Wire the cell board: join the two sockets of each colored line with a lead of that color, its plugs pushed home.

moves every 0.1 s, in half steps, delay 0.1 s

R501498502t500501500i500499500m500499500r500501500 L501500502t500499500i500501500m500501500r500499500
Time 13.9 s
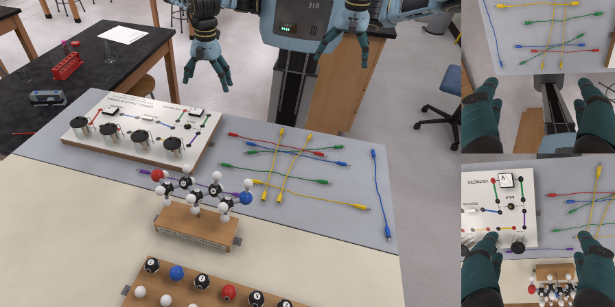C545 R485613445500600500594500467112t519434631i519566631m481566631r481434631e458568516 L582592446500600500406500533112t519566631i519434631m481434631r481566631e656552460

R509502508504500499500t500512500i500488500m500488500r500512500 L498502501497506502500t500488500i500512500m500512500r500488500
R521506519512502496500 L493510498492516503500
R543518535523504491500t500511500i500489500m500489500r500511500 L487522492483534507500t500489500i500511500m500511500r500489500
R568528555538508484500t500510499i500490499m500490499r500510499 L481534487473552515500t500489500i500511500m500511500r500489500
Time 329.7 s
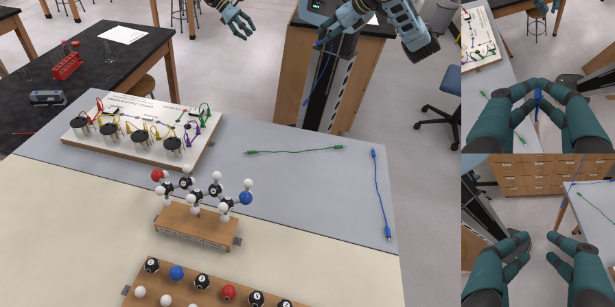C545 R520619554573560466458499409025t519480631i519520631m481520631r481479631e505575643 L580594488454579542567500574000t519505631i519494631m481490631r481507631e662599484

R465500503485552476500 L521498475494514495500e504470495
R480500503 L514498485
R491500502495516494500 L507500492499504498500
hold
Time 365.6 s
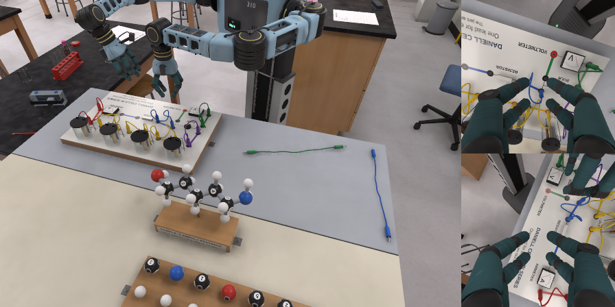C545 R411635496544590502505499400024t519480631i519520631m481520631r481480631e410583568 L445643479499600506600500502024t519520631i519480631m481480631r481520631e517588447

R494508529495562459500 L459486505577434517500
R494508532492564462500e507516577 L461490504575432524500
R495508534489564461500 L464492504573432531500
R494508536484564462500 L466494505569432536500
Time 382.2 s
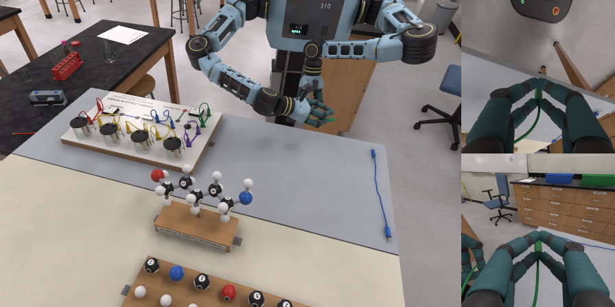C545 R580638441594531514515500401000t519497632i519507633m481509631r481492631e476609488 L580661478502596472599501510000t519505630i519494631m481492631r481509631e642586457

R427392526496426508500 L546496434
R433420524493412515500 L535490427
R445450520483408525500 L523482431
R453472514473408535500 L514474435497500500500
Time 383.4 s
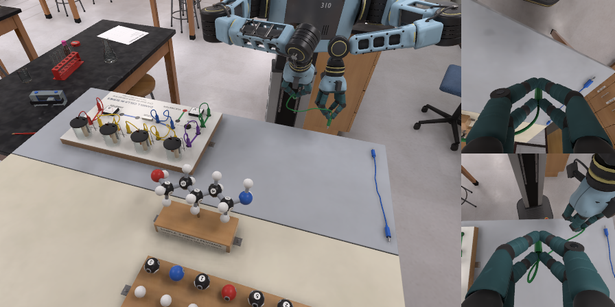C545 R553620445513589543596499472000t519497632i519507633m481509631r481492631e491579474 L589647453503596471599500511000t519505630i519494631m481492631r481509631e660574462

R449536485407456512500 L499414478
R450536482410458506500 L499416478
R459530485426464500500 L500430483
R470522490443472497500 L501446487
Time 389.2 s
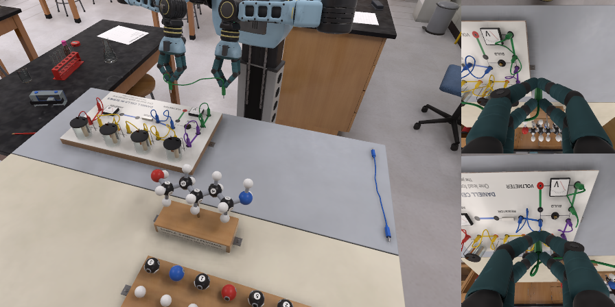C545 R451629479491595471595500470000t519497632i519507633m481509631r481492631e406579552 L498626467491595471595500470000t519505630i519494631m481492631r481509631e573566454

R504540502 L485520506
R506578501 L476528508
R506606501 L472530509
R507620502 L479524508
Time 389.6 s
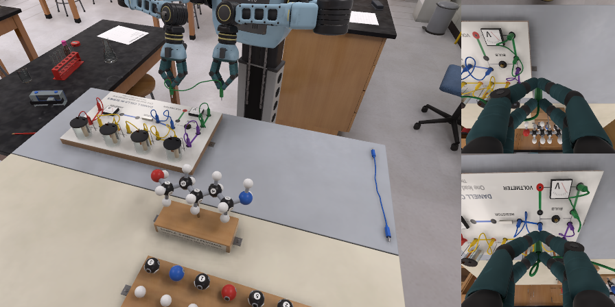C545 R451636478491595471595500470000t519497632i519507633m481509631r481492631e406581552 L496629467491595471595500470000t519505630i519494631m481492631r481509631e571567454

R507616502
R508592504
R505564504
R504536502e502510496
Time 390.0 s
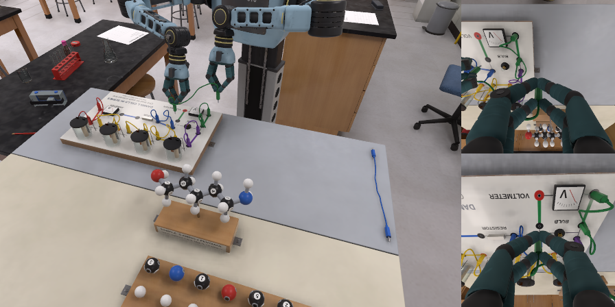C545 R452654478491595471595500470000t519497632i519507633m481509631r481492631e406589550 L493632468491595471595500470000t519505630i519494631m481492631r481509631e567568453

hold
R501504502
hold
hold
hold
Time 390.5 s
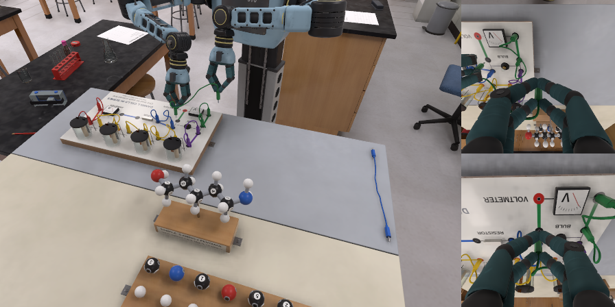C545 R452657479491595471595500470000t519497632i519507633m481509631r481492631e407591550 L493632468491595471595500470000t519505630i519494631m481492631r481509631e568568453

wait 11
R503506500500500497500
R504512499502500493500
R504514499
R503514500
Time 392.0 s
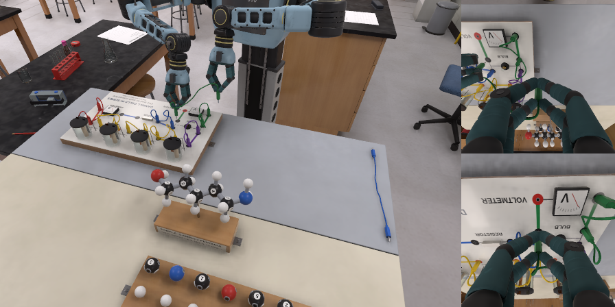C545 R453658478493596472595499470000t519497632i519507633m481509631r481492631e407591550 L493632468491595471595500470000t519505630i519494631m481492631r481509631e568568453

R501512502
R501510502
R501510502
R501512502
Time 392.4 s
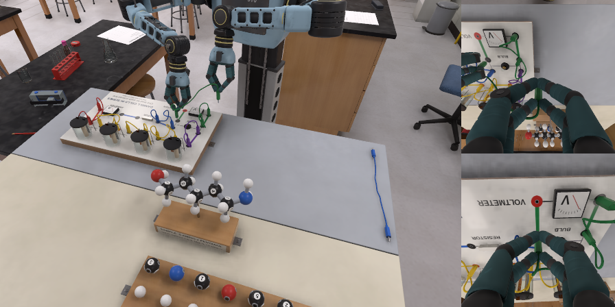C545 R453660478494596472595498470000t519497632i519507633m481509631r481492631e407592550 L493632468491595471595500470000t519505630i519494631m481492631r481509631e568568453

R501516502
R501518502
R501520502
R502524503
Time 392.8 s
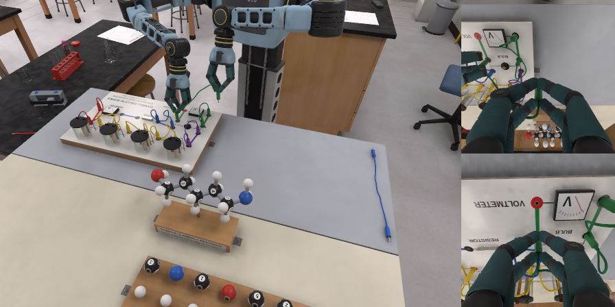C545 R453662478494596472595498470000t519497632i519507633m481509631r481492631e407593550 L494632468491595471595500470000t519505630i519494631m481492631r481509631e568568453

R501526502
R501524502
R501526502
R500526503
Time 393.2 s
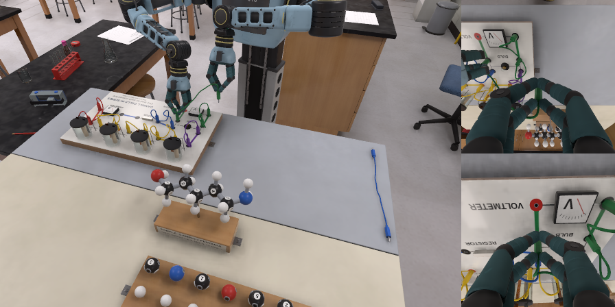C545 R453664478493595471595498470000t519497632i519507633m481509631r481493631e407594550 L494632468491595470595500470000t519505630i519494631m481492631r481509631e568568453

R498522501
hold
hold
Rm500479490
hold
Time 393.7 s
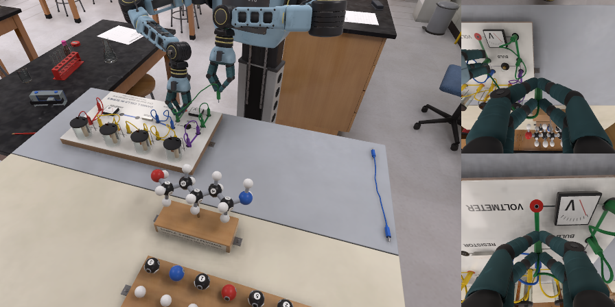C545 R453666478493595470595498470000t519497632i519507633m481509631r481492631e407595550 L494632468491595470595500470000t519505630i519494631m481492631r481509631e567568453

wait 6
R501512502t500512493i500480488m500482491r500518491
R501508502t500502497i500492494m500492496r500507496
R501504502t500490499i500506498m500505500r500494500
R500500503t500486500i500511499m500509501r500490501
R500496503m500510501r500489501
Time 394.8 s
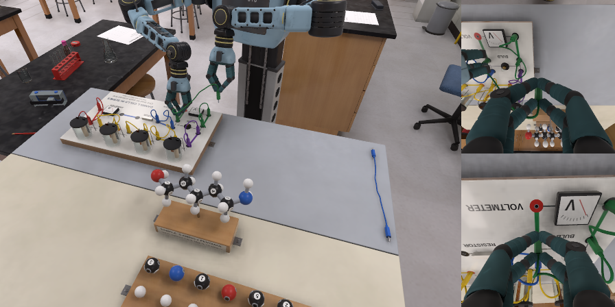C545 R453666478493595471595498470000t519494631i519507631m481509630r481491630e407595550 L494632468491595471595500470000t519505630i519494631m481492631r481509631e568568453

R501492504m500509501r500490501
R504484509m500504500r500496500
R506476515m500501500r500499500
R510456527m500499500r500502500 L498500504
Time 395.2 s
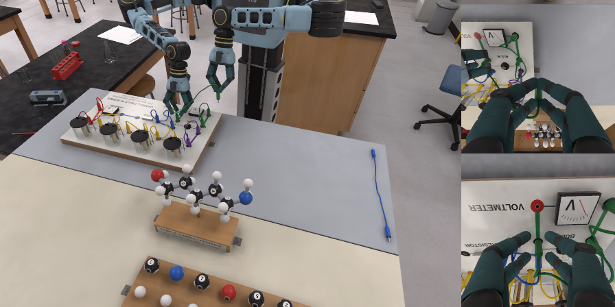C545 R453665478493596472595498470019t519482631i519517631m481519631r481480631e407595550 L493632468491595471595500470000t519505630i519494631m481492631r481509631e568568453

R508436538 L490502510
R493418555r500501500 L472504526
R470410567e473456575 L450508544
R435410577498498501500e470456611 L425512563
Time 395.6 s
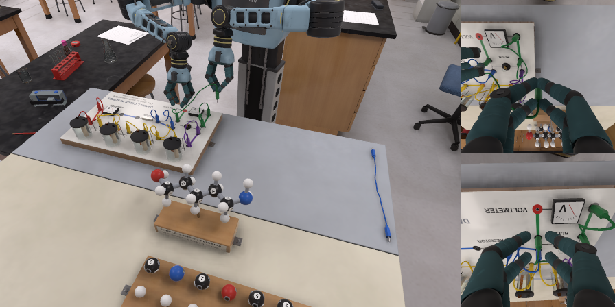C545 R454656484494596472595498470020t519482631i519518631m481519631r481482631e405591554 L492632469491595471595500470000t519505630i519494631m481492631r481509631e565568454

R401418585500498503500e474462641 L404516578
R378426590498500504500e487474668 L392518587
R369430592e504480674 L390520591
R374436585500500503500 L394524588500500503500
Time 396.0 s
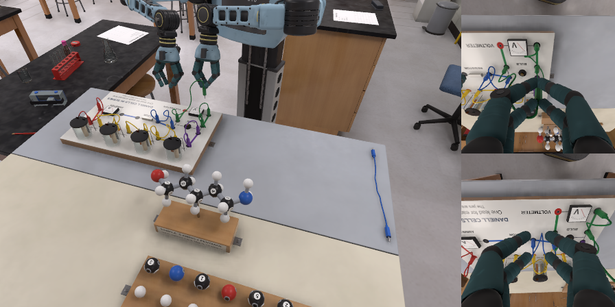C545 R440643496493595471596498471020t519482631i519518631m481518631r481482631e401585574 L478634479492595470595499470000t519505630i519494631m481492631r481509631e548569458

R387442576500500503500 L402530582
R417458556 L421546565
R446472538500500503500 L444564546
R473484520 L469580525
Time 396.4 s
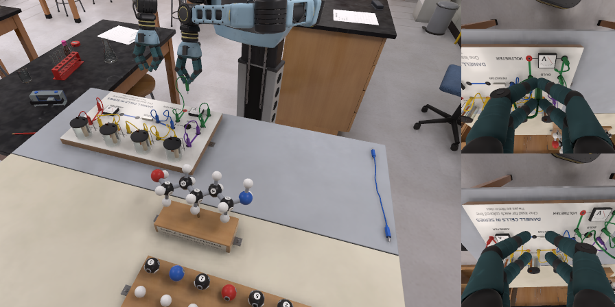C545 R422634508492595470596499471020t519482631i519518631m481518631r481482631e404584597 L462639492492595470596499471000t519505630i519494631m481492631r481509631e530572467

L487588512
L498578504
L502560503
L504536502
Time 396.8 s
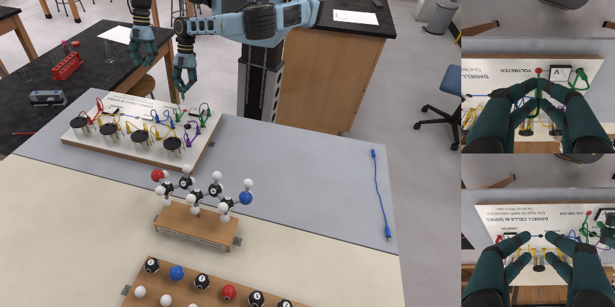C545 R418632510491595470596500471020t519482631i519518631m481518631r481482631e405584601 L458652496491595470596500470000t519505630i519494631m481492631r481509631e524579471

hold
L503506500
hold
hold
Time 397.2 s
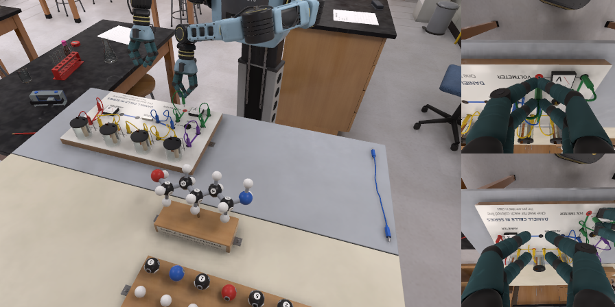C545 R418632511491595470596500471020t519482631i519518631m481518631r481482631e405584601 L458657496491595470595500470000t519505630i519494631m481492631r481509631e524581472

hold
hold
hold
R504498499
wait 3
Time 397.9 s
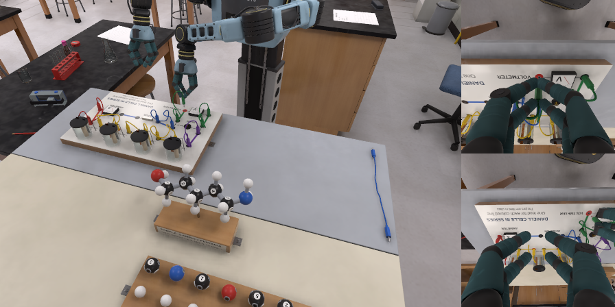C545 R418632510491595470596500471020t519482631i519518631m481518631r481482631e405584601 L458657496491595470595500470000t519505630i519494631m481492631r481509631e524581471

L504508499501500502500
R504500502 L506518501
L506522501
L504520499501500502500
L503518500
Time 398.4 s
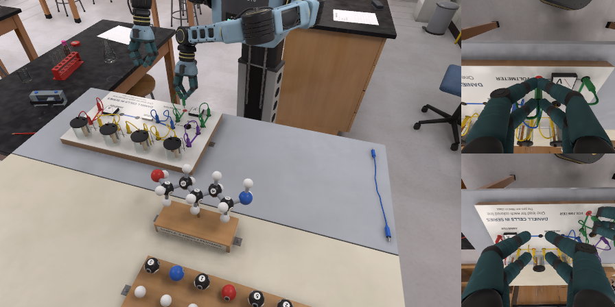C545 R418632510491595470596500471020t519482631i519518631m481518631r481482631e405584601 L458659496490595471595501470000t519505630i519494631m481492631r481509631e524582471

R503498500 L503516500
L503516500
L503518500
L503520500
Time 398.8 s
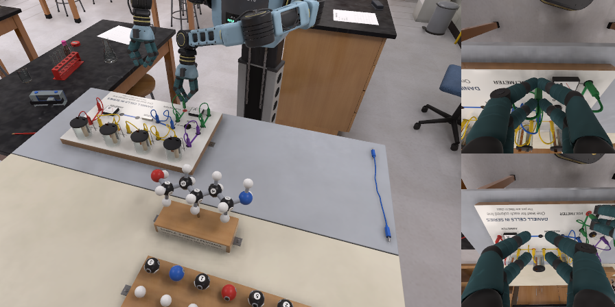C545 R418632510491595470596500471020t519482631i519518631m481518631r481482631e405584601 L458662496490595471595501470000t519505630i519494631m481492631r481509631e524583471

L503524500
L503524500
L503522500
L503522500
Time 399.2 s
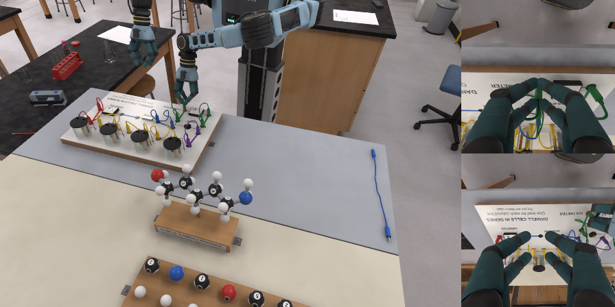C545 R418632511491595470596500471020t519482631i519518631m481518631r481482631e405584601 L458665495490595471595501470000t519505630i519494631m481492631r481509631e523585472

L503520500
Lr500480490
hold
hold
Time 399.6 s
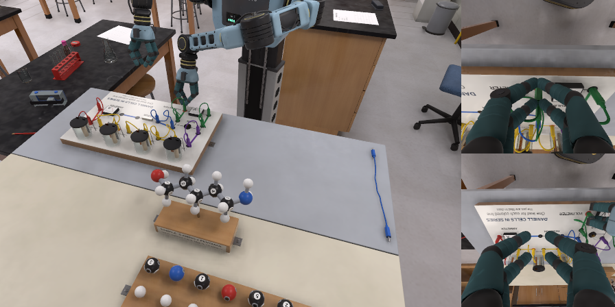C545 R418632511491595470596500471020t519482631i519518631m481518631r481482631e405584601 L458666496489595470595502470000t519505630i519494631m481492631r481509631e523586472

R502500499504504499500t500498500i500502500m500502500r500498500 L502512499t500489494m500520490
R503500500508510497500 L502508499t500494497i500511494m500513494r500486494
R504500499514520495500 L502504499t500505499i500498498m500500498r500499498
R507500500520530493500 L502498499t500512501i500489500m500490500r500508500
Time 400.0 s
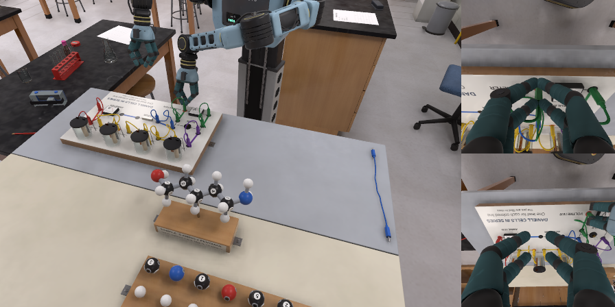C545 R418632511491595472595500469022t519481631i519519631m481519631r481481631e404584600 L458666496489595470595502470000t519505630i519494631m481493631r481509631e523586472

R509502498523538491500 L503496500t500512501i500488501m500489501r500509501
R512502499526540488500 Lm500489501r500510501
R512502499527542485500 L506488505m500494501r500508501
R512500499525544484500 L508482511m500498500r500502500
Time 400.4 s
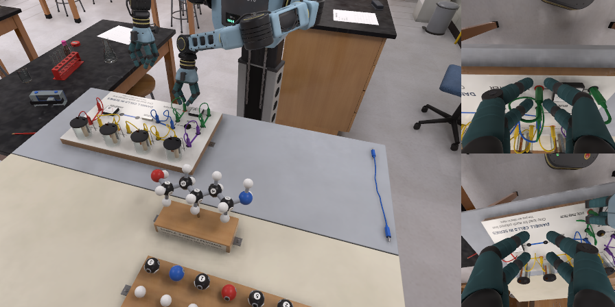C545 R419633511492598484588499452023t519480631i519520631m481520631r481480631e402583593 L458666495490595471595501470017t519517631i519484631m481483631r481517631e523585472

R509500498524544482500 L509464523
R507502500523544481500 L513446531502498499500t500502500i500498500m500499500r500500499
R506504498522544479500 L519428529504492499500i500498500r500501500
R506504498521544477500 L525418517510482497500r500501500
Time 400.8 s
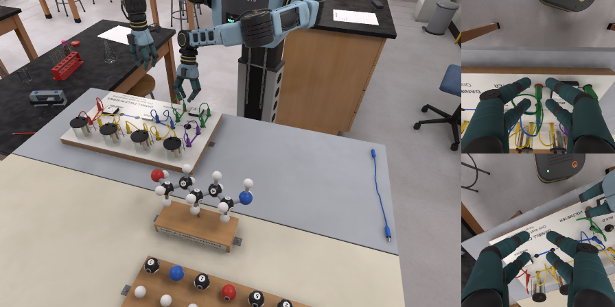C545 R420633511500600499574500433023t519480631i519520631m481520631r481480631e401582585 L459661498490595471596501471020t519518631i519482631m481481631r481519631e523583472

R506504498519544476500e499498476 L533422483520464497500
R506502498519544476500 L539432449531444495500
R505502496517542475500 L546444417540428498500
R503504498515542474500 L549456394546418501500
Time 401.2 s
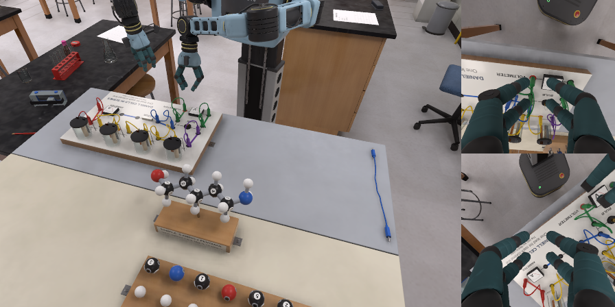C545 R421634511514599509555500417023t519480631i519520631m481520631r481480631e401582581 L463649498495598479599502486023t519520631i519480631m481480631r481520631e528578468

R502506499513544473500 L553466384548414507500
R502504499511544472500 L557474378548412512500
R501504502509544471500 L559482375546412518500
R501504502507544470500 L561488373545412524500
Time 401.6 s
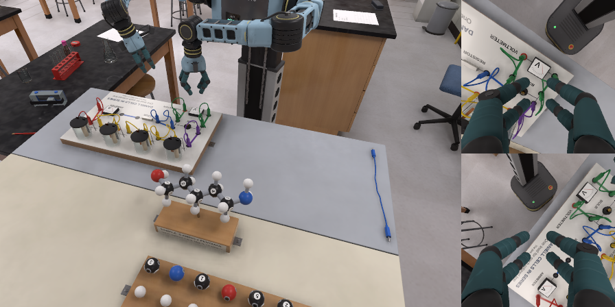C545 R422635510531595511534500406023t519480631i519520631m481520631r481480631e401583581 L471643481496600503595502532023t519520631i519480631m481480631r481520631e546580457

R500504500506544471500 L564490374541412529500
R498506501503542470500 L567492371537412533500
R498506501500544470500 L570494372532412536500
R498506504500544470500 L572496375527412540500
